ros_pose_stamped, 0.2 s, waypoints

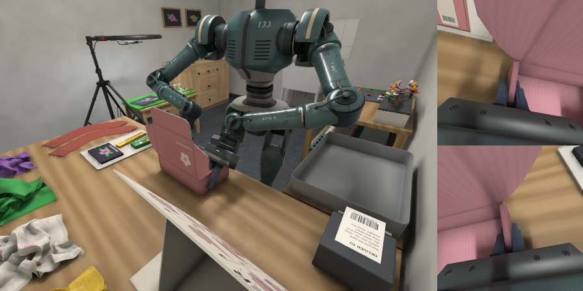R 469 -135 22, 62 -10 -78, -16 -99 0, 9. L 504 71 28, 64 -10 -76, -16 -99 -1, 11. Base. Camera 887 370 450, -72 -48 -51, -55 84 -2
right_pose: {position: {x: 0.4688, y: -0.1354, z: 0.0225}, orientation: {x: 0.940, y: -0.074, z: 0.332, w: 0.025}}
right_gripper: {position: 0.0093}
left_pose: {position: {x: 0.5044, y: 0.0708, z: 0.0278}, orientation: {x: 0.936, y: -0.077, z: 0.343, w: 0.025}}
left_gripper: {position: 0.0107}
base: {forward: 0.0000, left: 0.0000, turn_left: 0.000}

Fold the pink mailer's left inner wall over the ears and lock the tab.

right_pose: {position: {x: 0.4704, y: -0.1359, z: 0.0153}, orientation: {x: 0.937, y: -0.074, z: 0.341, w: 0.027}}
right_gripper: {position: 0.0078}
left_pose: {position: {x: 0.5048, y: 0.0708, z: 0.0108}, orientation: {x: 0.936, y: -0.091, z: 0.340, w: 0.002}}
left_gripper: {position: 0.0080}
base: {forward: 0.0000, left: -0.0001, turn_left: 0.000}
